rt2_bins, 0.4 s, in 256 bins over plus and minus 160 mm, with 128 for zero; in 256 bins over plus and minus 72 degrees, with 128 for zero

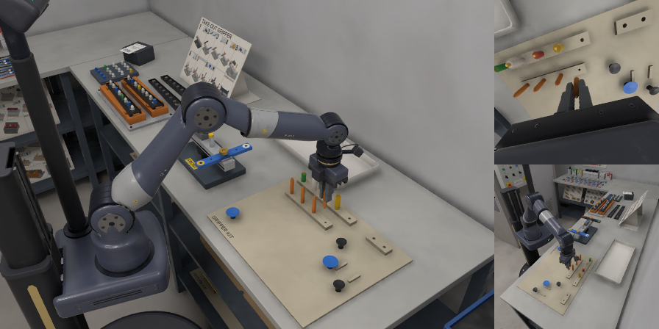R 637 -62 119, 0 0 -100, 26 -97 0, 11. Camera 144 -961 972, 23 77 -59, 95 -30 -3

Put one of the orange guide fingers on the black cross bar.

0 106 183 170 128 128 128 254
